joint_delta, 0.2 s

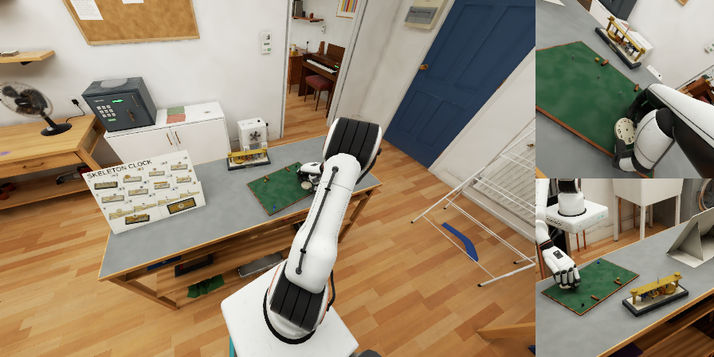R joints 57 37 102 50 42 -119, 487 -432 15, 0 0 -100, 100 3 0, 33, tips 22 29 160, 22 104 161, 9 62 105, -14 57 94, -30 56 84. Torso joints 535. Camera 10 113 783, 60 -36 -71, -52 -86 0

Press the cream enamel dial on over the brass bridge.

R499498502500500500499t499500500i500500500m500500500r500500499l500500500
